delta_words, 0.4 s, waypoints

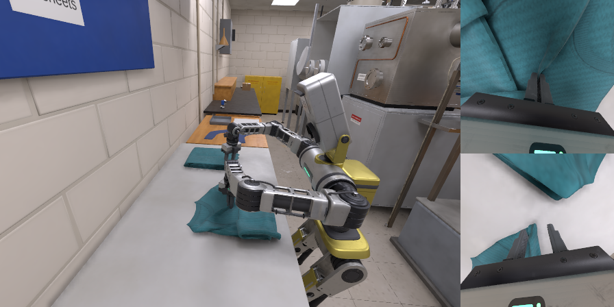R 14 543 1110, -9 99 11, 77 0 64, 41. L 24 634 816, 0 100 0, -85 0 53, 3. Base. Camera 1501, 2 41 91, 100 -4 0

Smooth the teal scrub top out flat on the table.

L left 1 up 6 near 1 ccw 1 close 3
